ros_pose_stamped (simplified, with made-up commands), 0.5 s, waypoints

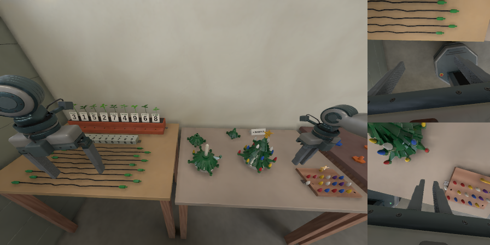R 442 -603 881, 0 1 -100, -3 -100 -1, 21. L 416 300 1014, 0 0 -100, 0 -100 0, 128. Base. Camera 141 -12 1372, 81 -10 -58, -12 -99 0
right_pose: {position: {x: 0.4424, y: -0.6027, z: 0.8813}, orientation: {x: -1.000, y: 0.017, z: -0.001, w: 0.004}}
right_gripper: {position: 0.0215}
left_pose: {position: {x: 0.4159, y: 0.3002, z: 1.0143}, orientation: {x: -1.000, y: -0.001, z: 0.001, w: 0.000}}
left_gripper: {position: 0.1280}
base: {forward: 0.0000, left: 0.0000, turn_left: 0.000}

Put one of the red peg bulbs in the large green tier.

right_pose: {position: {x: 0.4216, y: -0.7065, z: 0.8048}, orientation: {x: -0.997, y: 0.078, z: 0.001, w: 0.001}}
left_pose: {position: {x: 0.4160, y: 0.3000, z: 1.0143}, orientation: {x: -1.000, y: -0.001, z: 0.001, w: 0.001}}
base: {forward: 0.0000, left: 0.0001, turn_left: 0.000}
